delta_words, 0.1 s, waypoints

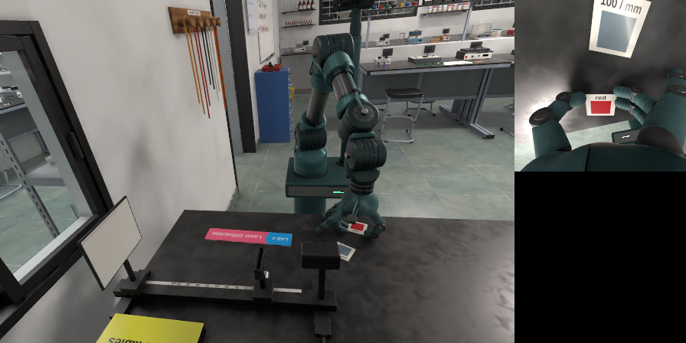R 235 534 590, -1 100 0, -89 -1 46, 41, tips 0 -31 129, 35 97 133, 12 27 130, -12 30 130, -35 98 133. Camera 1437, -4 47 88, 100 9 0

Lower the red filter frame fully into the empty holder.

R right 1 down 1 near 1 tipaway 0 close 15t500504499i500495504m500500500r500497499l500495504
